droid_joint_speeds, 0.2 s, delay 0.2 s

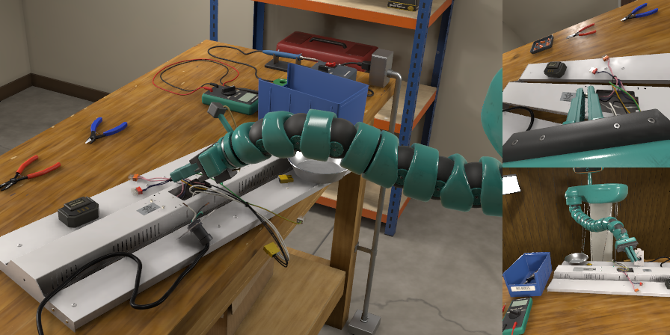R joints -68 26 4 8 -7 -18 -163, 561 585 103, 51 65 -56, 74 -67 -11, 7. Torso joints 641. Camera -632 849 808, 82 -29 -49, -31 -95 3

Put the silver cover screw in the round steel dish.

[0.00, 0.01, 0.00, -0.01, -0.01, 0.01, 0.01, 1.00, 0.000]
